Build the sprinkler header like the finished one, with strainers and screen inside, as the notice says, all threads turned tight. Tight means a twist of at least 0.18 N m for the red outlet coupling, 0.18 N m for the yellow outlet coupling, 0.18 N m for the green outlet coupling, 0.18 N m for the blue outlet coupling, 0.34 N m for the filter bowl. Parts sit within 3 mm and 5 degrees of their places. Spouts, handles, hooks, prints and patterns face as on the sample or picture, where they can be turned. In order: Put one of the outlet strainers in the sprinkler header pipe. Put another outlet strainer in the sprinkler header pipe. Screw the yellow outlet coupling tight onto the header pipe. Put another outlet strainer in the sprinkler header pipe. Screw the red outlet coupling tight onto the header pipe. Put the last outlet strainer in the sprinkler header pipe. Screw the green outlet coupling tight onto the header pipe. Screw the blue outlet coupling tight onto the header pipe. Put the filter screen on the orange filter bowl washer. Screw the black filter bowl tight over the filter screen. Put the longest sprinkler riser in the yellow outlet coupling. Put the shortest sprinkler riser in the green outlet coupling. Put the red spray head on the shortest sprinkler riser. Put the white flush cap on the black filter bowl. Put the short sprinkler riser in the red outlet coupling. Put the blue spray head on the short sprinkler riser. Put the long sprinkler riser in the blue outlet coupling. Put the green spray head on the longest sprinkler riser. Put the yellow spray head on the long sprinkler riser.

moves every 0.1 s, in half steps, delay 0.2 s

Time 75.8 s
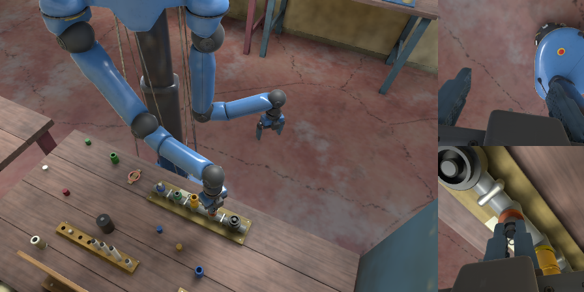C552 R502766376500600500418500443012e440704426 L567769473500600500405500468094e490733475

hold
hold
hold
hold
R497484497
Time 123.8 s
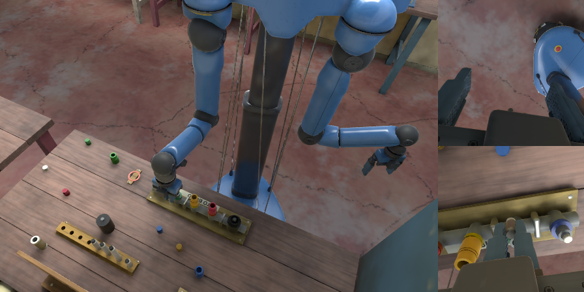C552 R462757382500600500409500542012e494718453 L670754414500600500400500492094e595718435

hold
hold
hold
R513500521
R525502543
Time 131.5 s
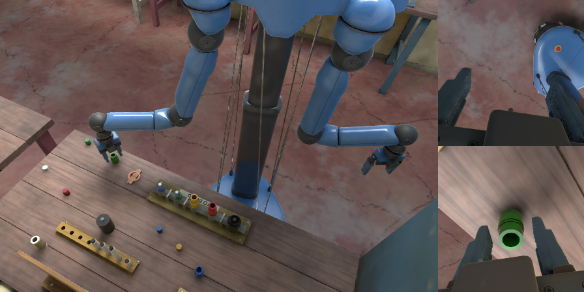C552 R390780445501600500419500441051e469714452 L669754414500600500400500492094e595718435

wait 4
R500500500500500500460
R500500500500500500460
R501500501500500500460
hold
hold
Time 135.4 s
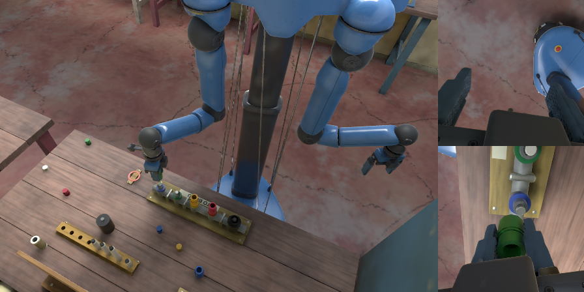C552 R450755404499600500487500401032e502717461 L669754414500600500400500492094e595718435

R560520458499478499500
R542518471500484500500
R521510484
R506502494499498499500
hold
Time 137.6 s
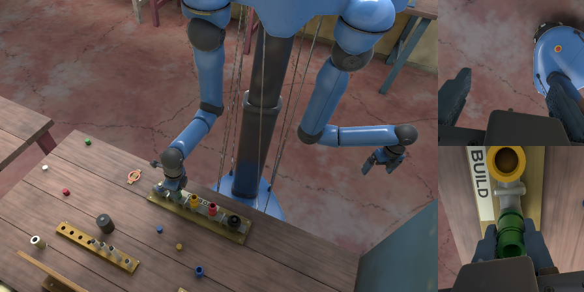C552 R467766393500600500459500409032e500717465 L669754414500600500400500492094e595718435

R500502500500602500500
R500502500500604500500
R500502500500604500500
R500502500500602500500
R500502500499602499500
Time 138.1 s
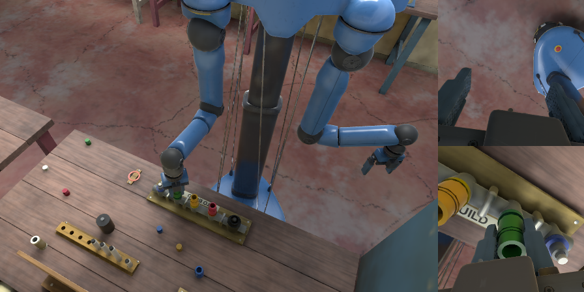C552 R467766393500600500400500492032e500717465 L669754414500600500400500492094e595718435

R500502500499602499500
R500502500500602500500
R500502500500602500500
R500502500499602499500
R500502500500604500500
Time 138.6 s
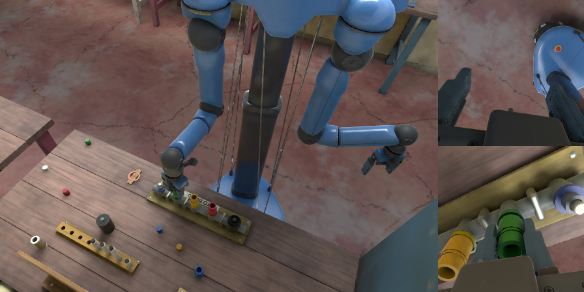C552 R467766393500600500430500571032e500717465 L669754414500600500400500492094e595718435

R500502500500602500500
R500500500499602499500
R499500499500602500500
R499500499500602500500
R499500499499602501500
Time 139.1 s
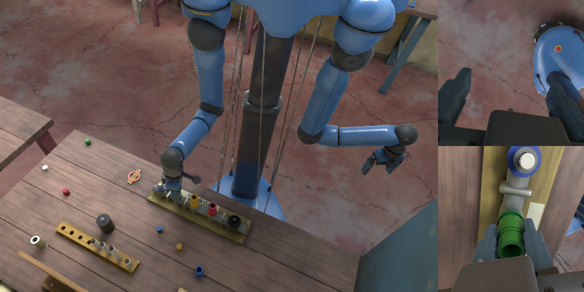C552 R467766393500600500520500598032e500717465 L669754414500600500400500492094e595718435

R499500499500602500500
R499500499500600500500
R499500499499600501500
R500500500499600501500
R500500500500594500500
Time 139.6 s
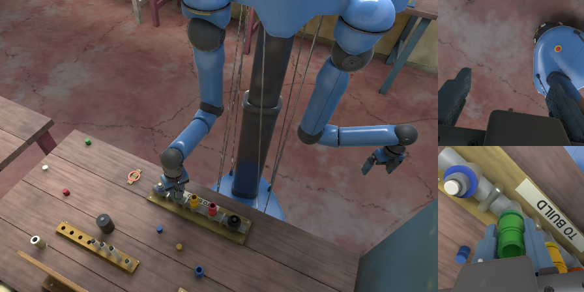C552 R467766393500600500592500539032e500717465 L669754414500600500400500492094e595718435

R500500500500558500500
R500500500499520501500
hold
hold
R500500500500500500512
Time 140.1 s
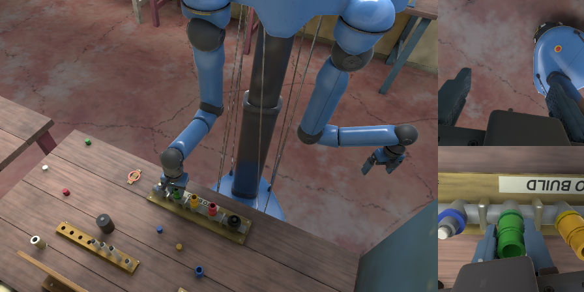C552 R467767393500600500597500475032e500717465 L669754414500600500400500492094e595718435

hold
hold
hold
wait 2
R500500500500492500500
R500500500500456500500
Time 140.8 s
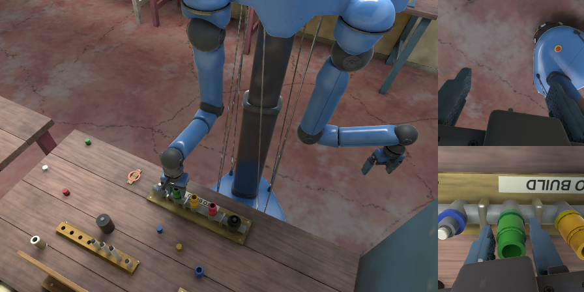C552 R467767393500600500597500475044e500717465 L669754414500600500400500492094e595718435

R500500500500418500500
R500498500500402500500
R500498500500398500500
R500500500500398500500
R500500500500398500500
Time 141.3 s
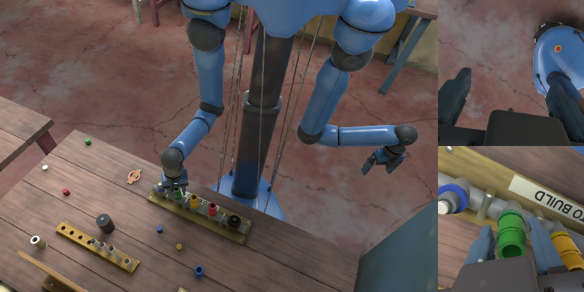C552 R467767393500600500596500527044e500717465 L669754414500600500400500492094e595718435

R500500500500398500500
R499500501500396500500
R499500501500396500500
R500500500500398500500
R500500500500398500500
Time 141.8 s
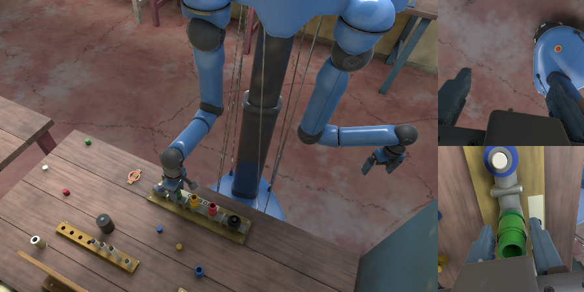C552 R467767393500600500530500595044e500717465 L669754414500600500400500492094e595718435

R500500500500398500500
R500498500500398500500
R500498500500398500500
R500500500500398500500
R500500500500398500500
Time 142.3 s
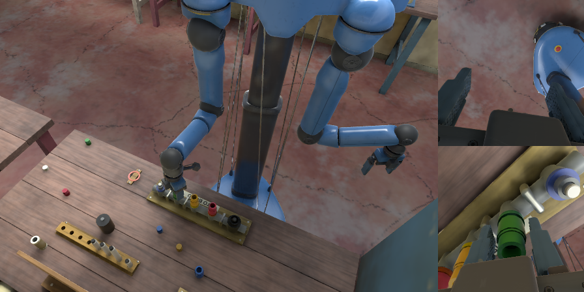C552 R467767393500600500437500578044e500717465 L669754414500600500400500492094e595718435

R500500500500398500500
R500500500500398500500
R500500500500398500500
R500500500500398500500
R500500500499398501500
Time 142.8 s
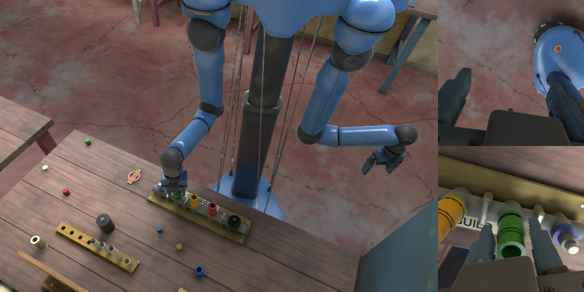C552 R467767393500600500400500490044e500717465 L669754414500600500400500492094e595718435

R500498500499398501500
R500498500500398500500
R500500500500398500500
R500500500500398500500
R500500500500398500500
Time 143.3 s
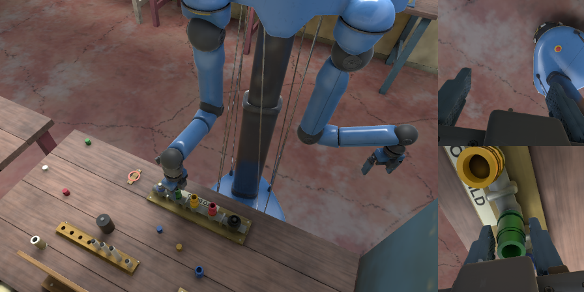C552 R467767393500600500462500408044e500717465 L669754414500600500400500492094e595718435

R500500500500398500500
R500500500500398500500
R500500500499398501500
R500498500499404501500
R499498501500440500500
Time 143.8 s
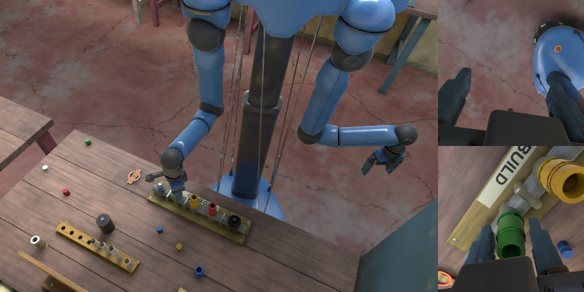C552 R467767393500600500547500412044e500717465 L669754414500600500400500492094e595718435

hold
R500500500
hold
R500500500500500500460
R500500500500500500460
R500500500500500500460
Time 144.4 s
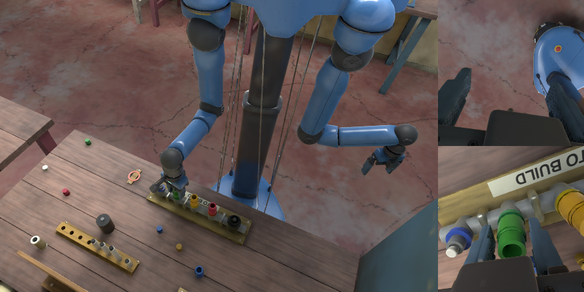C552 R467767393500600500582500442044e500717465 L669754414500600500400500492094e595718435

R500500500500500500466
R500500500500508500500
R500500500500544500500
R500500500500582500500
R500500500500598500500
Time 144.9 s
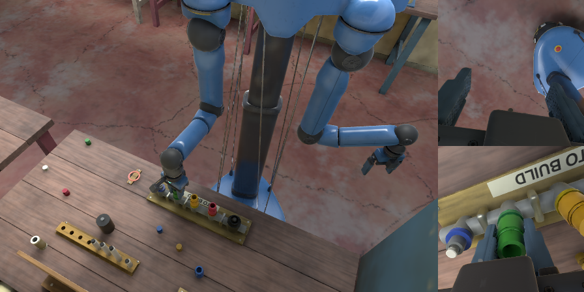C552 R467767393500600500580500440032e500717465 L669754414500600500400500492094e595718435

R500500500500602500500
R500500500500602500500
R500500500500602500500
R500500500500604500500
R500500500500602500500
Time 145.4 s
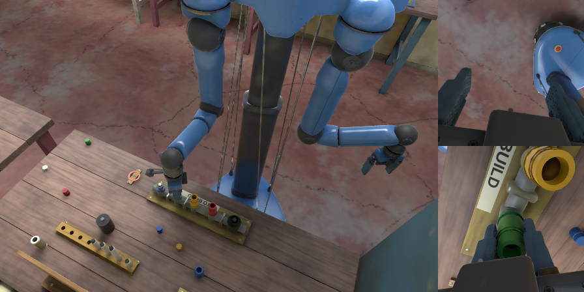C552 R467767393500600500504500400032e500717465 L669754414500600500400500492094e595718435

R500500500500602500500
R501500499500602500500
R501500499500602500500
R501500499500602500500
R500500500500602500500
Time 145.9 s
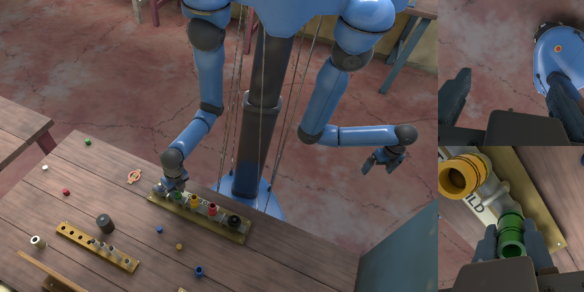C552 R467767393500600500419500442032e500717465 L669754414500600500400500492094e595718435

R499500499500604500500
R499500499500604500500
R499500499500602500500
R499500499500602500500
R499500499500602500500
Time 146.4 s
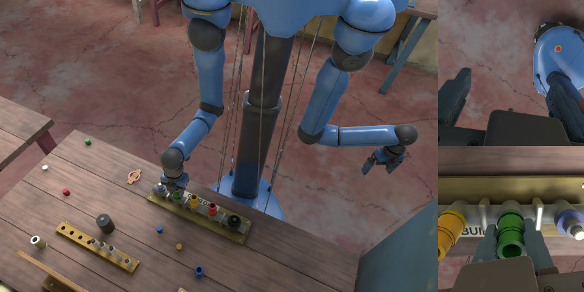C552 R467767393500600500411500545032e500717465 L669754414500600500400500492094e595718435

R499500499500602500500
R499500499500602500500
R499500499500602500500
R499500499499602501500
R499500499499602501500
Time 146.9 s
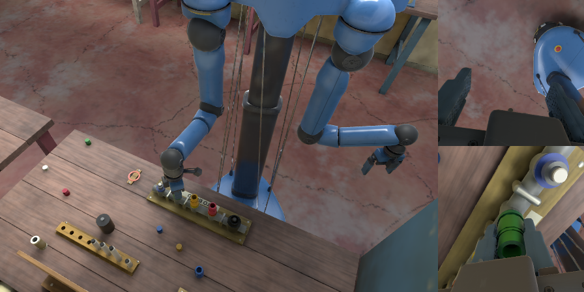C552 R467767393500600500488500599032e500717465 L669754414500600500400500492094e595718435

R499500499500602500500
R497500500500604500500
R499500501499604501500
R499500501500602500500
R499500501500602500500
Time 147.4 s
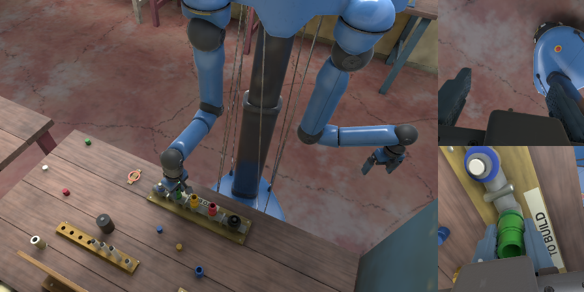C552 R467767393500600500570500572032e500717465 L669754414500600500400500492094e595718435

R499500501500602500500
R500500500500594500500
R500500500500558500500
R500500500500520500500
hold
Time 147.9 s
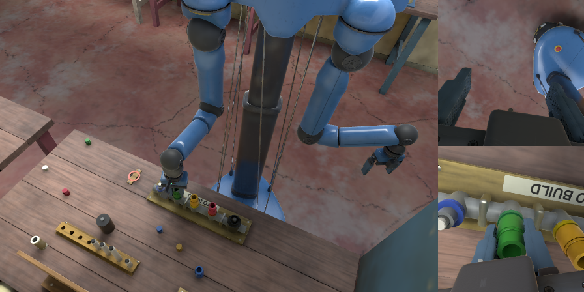C552 R467767393500600500599500484032e500717465 L669754414500600500400500492094e595718435

hold
R499500501500500500512
hold
hold
hold
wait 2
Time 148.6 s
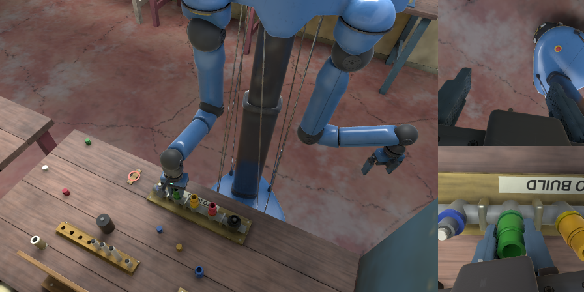C552 R467767393500600500597500475034e500717465 L669754414500600500400500492094e595718435

R501500499500492500500
R501498499500456500500
R500498500500418500500
R500500500500402500500
R500500500500398500500
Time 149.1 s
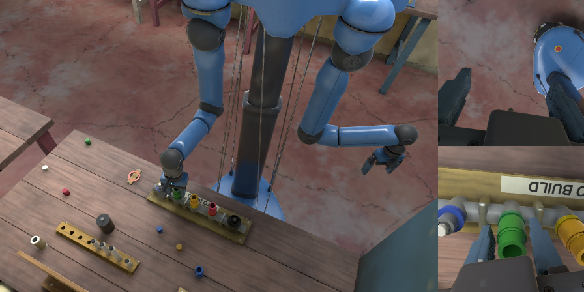C552 R467767393500600500600500490044e500717465 L669754414500600500400500492094e595718435

R500500500500398500500
R500500500500398500500
R500500500500398500500
R500498500500398500500
R500498500500398500500
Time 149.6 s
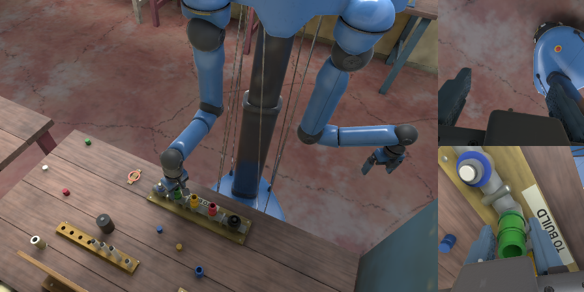C552 R467767393500600500565500576044e500717465 L669754414500600500400500492094e595718435

R500500500500398500500
R500500500500398500500
R500500500500398500500
R500500500500398500500
R500500503500398500500
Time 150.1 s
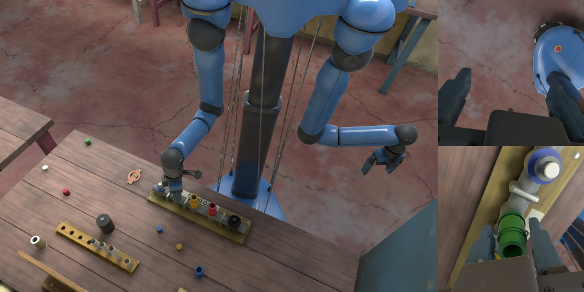C552 R467767393500600500472500596044e500717465 L669754414500600500400500492094e595718435

R500500503500398500500
R500500500500398500500
R500500500500398500500
R500498500500398500500
R500498500500398500500
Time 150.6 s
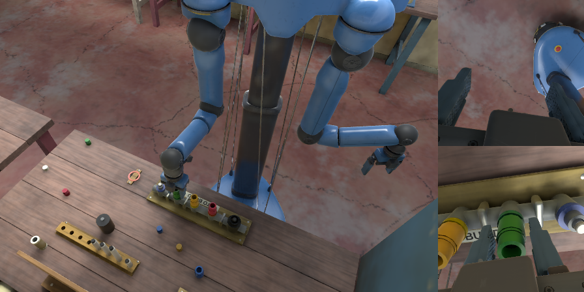C552 R467767393500600500405500530044e500717465 L669754414500600500400500492094e595718435

R500500500500398500500
R500500500500398500500
R500500500500396500500
R500500500500398500500
R500500500499398501500
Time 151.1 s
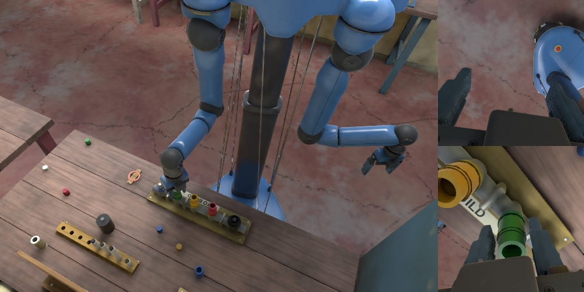C552 R467767393500600500423500437044e500717465 L669754414500600500400500492094e595718435

R500500500499398501500
R500498500500398500500
R500498500500398500500
R500500500500398500500
R500500500500398500500
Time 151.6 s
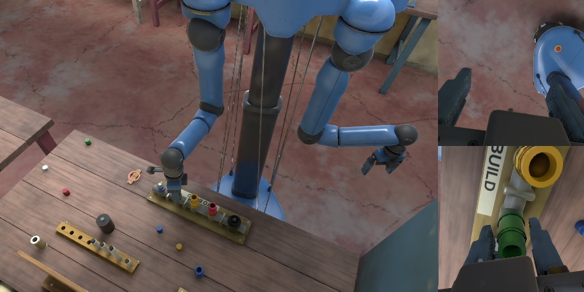C552 R467767393500600500510500401044e500717465 L669754414500600500400500492094e595718435

R500500500500404500500
R500500500500440500500
hold
hold
hold
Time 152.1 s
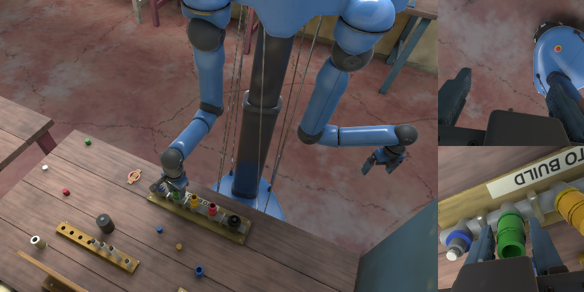C552 R467767393500600500582500443044e500717465 L669754414500600500400500492094e595718435

R500500500500500500460
R500500500500500500460
R500498500500500500460
hold
R500500500500500500490
R500500500499500501490
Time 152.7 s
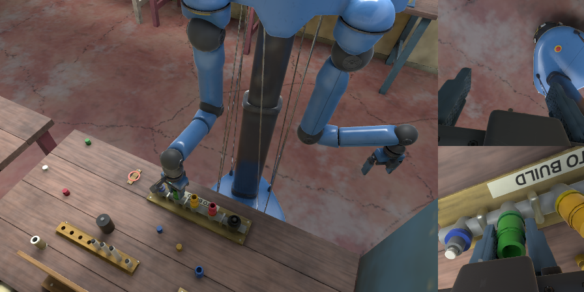C552 R467767393500600500582500443033e500717465 L669754414500600500400500492094e595718435

R500500500500524500490
R500500500500568500500
R500500500500596500500
R500500500500604500500
R500500500500604500500
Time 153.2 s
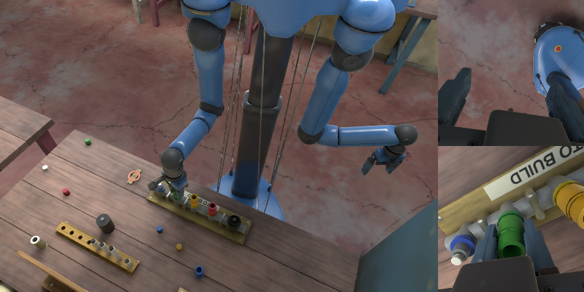C552 R467767393500600500565500424032e500717465 L669754414500600500400500492094e595718435

R500500500500604500500
R500500500500606500500
R500500500500606500500
R500500500500604500500
R500500500500604500500
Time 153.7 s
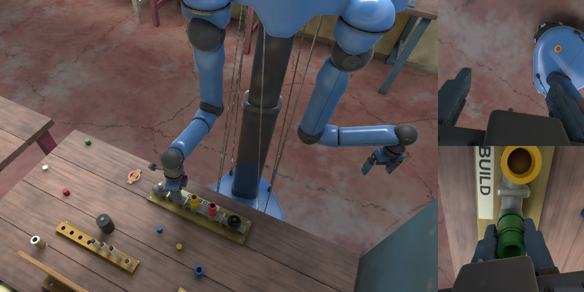C552 R467767393500600500471500404032e500717465 L669754414500600500400500492094e595718435

R500500500500604500500
R500500500500604500500
R500500500500606500500
R500500500500606500500
R500500500500604500500
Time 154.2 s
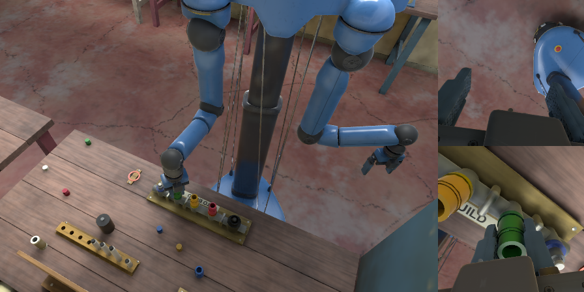C552 R467767393500600500404500473032e500717465 L669754414500600500400500492094e595718435

R500500500500604500500
R500500500500606500500
R500500500500606500500
R500500500500604500500
R500500500500604500500
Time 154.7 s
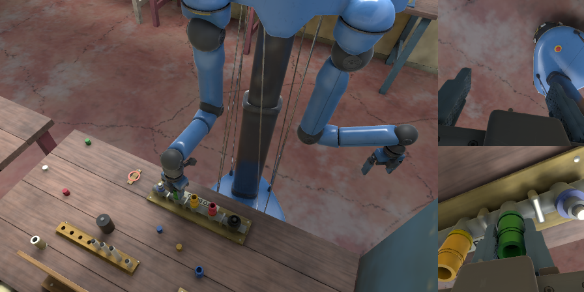C552 R467767393500600500426500567032e500717465 L669754414500600500400500492094e595718435

R500500500500604500500
R500500500500604500500
R500500500500582500500
R500500500500538500500
hold
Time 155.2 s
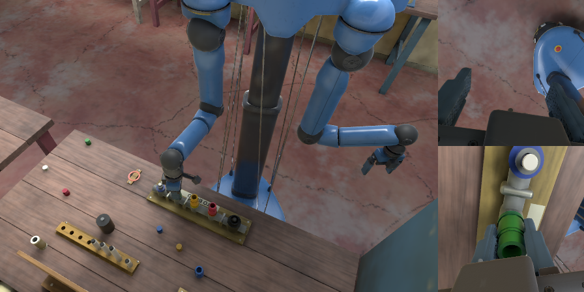C552 R467767393500600500517500599032e500717465 L669754414500600500400500492094e595718435

hold
R500500500500546500500
R500500500500592500500
R500500500500606500500
R500500500500600500500
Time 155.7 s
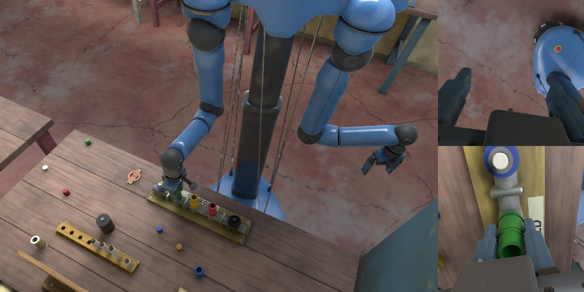C552 R467767393500600500547500588032e500717465 L669754414500600500400500492094e595718435

R500500500500562500500
R500500500500522500500
hold
hold
R500500500500536500500
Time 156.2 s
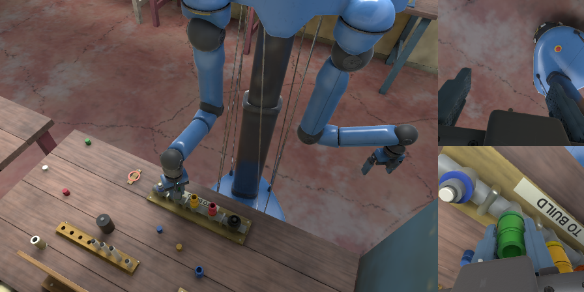C552 R467767393500600500592500539032e500717465 L669754414500600500400500492094e595718435

R500500500500572500500
R500500500500584500500
R500500500500578500500
R500500500500550500500
hold
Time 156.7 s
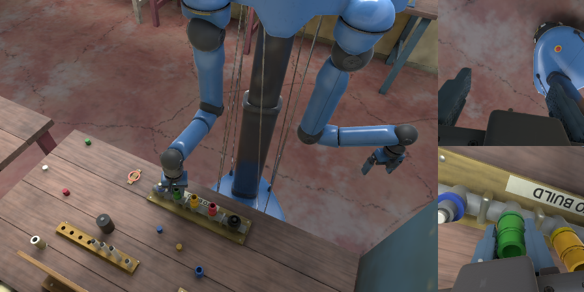C552 R467767393500600500600500497033e500717465 L669754414500600500400500492094e595718435

hold
hold
R500500500500504500511
hold
hold
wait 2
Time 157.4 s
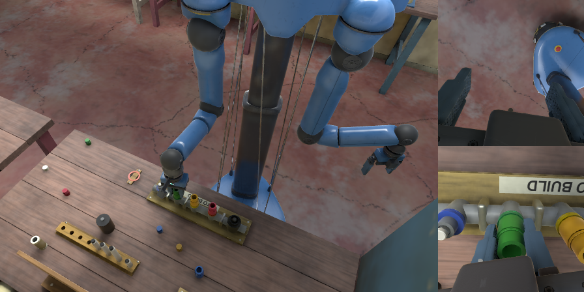C552 R467767393500600500597500477032e500717465 L669754414500600500400500492094e595718435

hold
R500498500500482500500
R500498500500448500500
R500500500500424500500
R500500500500416500500
